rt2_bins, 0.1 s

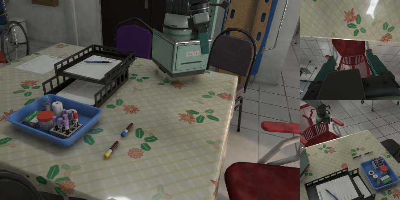R 124 386 1044, -16 27 -95, -55 -83 -14, 84. Camera 663 1093 1316, -37 -78 -50, -92 40 5

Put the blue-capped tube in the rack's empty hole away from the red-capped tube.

0 141 128 123 127 121 141 60
